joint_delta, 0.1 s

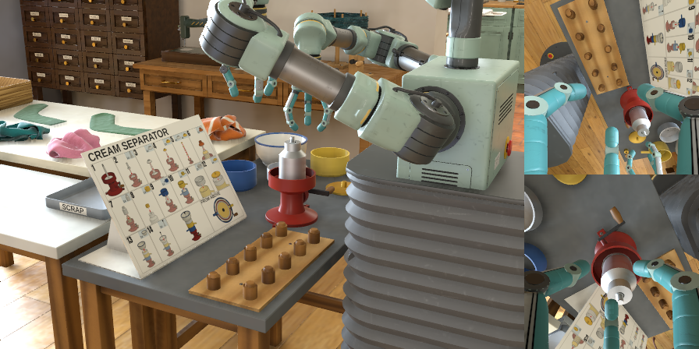R joints 98 43 -80 112 -125 128 90, 448 -202 240, 0 0 -100, -42 91 0, 58, tips 0 -37 147, 32 19 147, -32 18 146. L joints 119 28 -85 97 -109 131 38, 437 109 382, 0 0 -100, 98 19 0, 67, tips 0 42 146, 36 -21 146, -36 -21 147. Torso joints 274. Base. Camera -263 1374 675, 45 -84 -32, -88 -47 0

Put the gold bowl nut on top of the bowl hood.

R486596485552505471414499t500500500i500500500m500500500 L500500500500500500500501t500500500i500500500m500499500 B500500500
